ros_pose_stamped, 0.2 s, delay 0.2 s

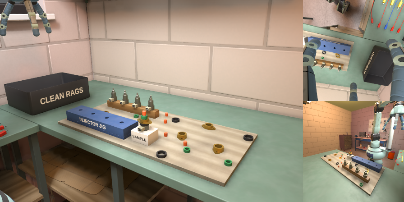R 230 354 360, 0 0 -100, 0 100 0, 142, tips 0 -82 147, 71 41 147, -71 41 147. Base. Camera 40 -551 398, 57 75 -33, 79 -61 -2
pose: {position: {x: 0.2300, y: 0.3541, z: 0.3598}, orientation: {x: 0.000, y: 1.000, z: 0.000, w: 0.000}}
gripper: {position: 0.1421}
thumb: {thumb_x: 0.0000, thumb_y: -0.0818, thumb_z: 0.1467}
index: {index_x: 0.0707, index_y: 0.0408, index_z: 0.1467}
middle: {middle_x: -0.0707, middle_y: 0.0407, middle_z: 0.1467}
base: {forward: 0.0000, left: 0.0000, turn_left: 0.000}

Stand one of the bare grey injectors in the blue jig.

base: {forward: 0.0122, left: 0.0016, turn_left: 0.000}
